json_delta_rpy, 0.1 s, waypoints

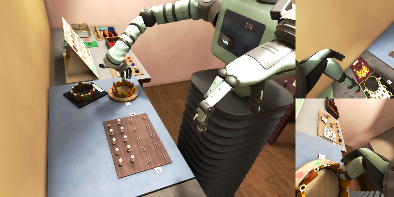R 370 -370 64, -13 1 -99, -69 -72 9, 27, tips 12 20 104, 20 60 105, 5 59 105. L 420 372 462, 0 0 -100, -100 0 0, 81, tips 13 10 103, 18 -89 104, 3 -90 105. Base. Camera 615 533 651, -31 -73 -61, -94 34 6

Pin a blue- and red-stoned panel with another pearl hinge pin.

{"right": {"position": {"x": 13.3, "y": 32.9, "z": 22.8}, "rotation": {"roll": 0.3, "pitch": -0.8, "yaw": -13.7}, "thumb": {"thumb_x": 0.1, "thumb_y": -0.2, "thumb_z": 0.0}, "index": {"index_x": 0.0, "index_y": 0.3, "index_z": 0.0}, "middle": {"middle_x": -0.1, "middle_y": -0.5, "middle_z": 0.0}}, "left": {"position": {"x": -0.1, "y": 0.5, "z": 0.0}, "rotation": {"roll": 0.0, "pitch": 0.1, "yaw": 0.0}}, "base": {"forward": -0.2, "left": -0.2, "turn_left": 0.0}}
